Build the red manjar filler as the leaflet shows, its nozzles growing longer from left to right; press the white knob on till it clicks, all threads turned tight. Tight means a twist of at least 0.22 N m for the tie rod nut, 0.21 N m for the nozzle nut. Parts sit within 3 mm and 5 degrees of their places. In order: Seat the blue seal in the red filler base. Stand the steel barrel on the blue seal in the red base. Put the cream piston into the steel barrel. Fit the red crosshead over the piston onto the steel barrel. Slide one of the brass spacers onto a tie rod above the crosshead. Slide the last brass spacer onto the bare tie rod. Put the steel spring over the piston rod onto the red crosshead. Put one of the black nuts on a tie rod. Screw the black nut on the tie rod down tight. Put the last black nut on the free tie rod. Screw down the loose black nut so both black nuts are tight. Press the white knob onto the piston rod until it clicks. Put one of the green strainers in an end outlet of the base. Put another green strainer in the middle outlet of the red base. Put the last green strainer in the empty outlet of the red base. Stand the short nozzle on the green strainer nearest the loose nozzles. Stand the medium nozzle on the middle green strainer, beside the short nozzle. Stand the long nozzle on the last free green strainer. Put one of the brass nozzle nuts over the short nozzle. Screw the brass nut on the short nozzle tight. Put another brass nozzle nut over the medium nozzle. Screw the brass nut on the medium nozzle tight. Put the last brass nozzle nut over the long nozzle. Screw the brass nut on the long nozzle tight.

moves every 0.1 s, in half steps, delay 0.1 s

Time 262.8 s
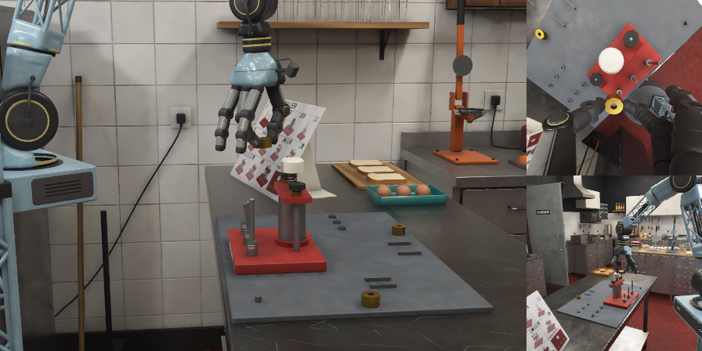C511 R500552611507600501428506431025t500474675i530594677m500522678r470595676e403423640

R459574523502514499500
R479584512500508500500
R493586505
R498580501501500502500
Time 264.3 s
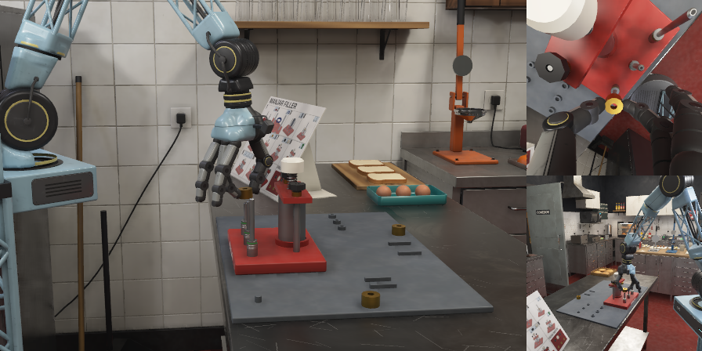C511 R492580615507600501422506438025t500474675i530594677m500522678r470595676e413427645

R502520499
R503522501
R501522502
R500522500
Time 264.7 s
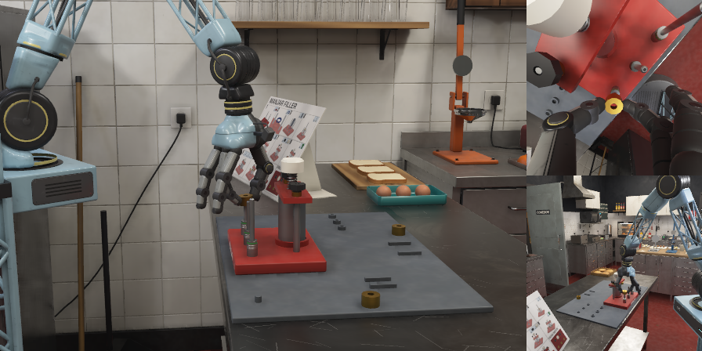C511 R492584615507600501422506438025t500474675i530594677m500522678r470595676e416428645

R499526498
R500530500
R499530503
R498524501
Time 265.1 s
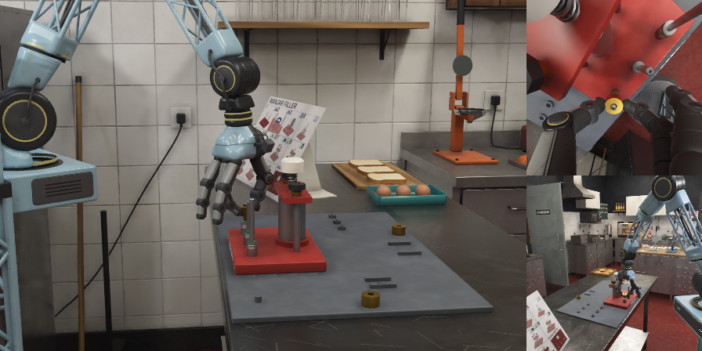C511 R492590615506600501422506438025t500474675i530594677m500522678r470595676e421430646

R497518499
R500512500
R500510500
R500508500
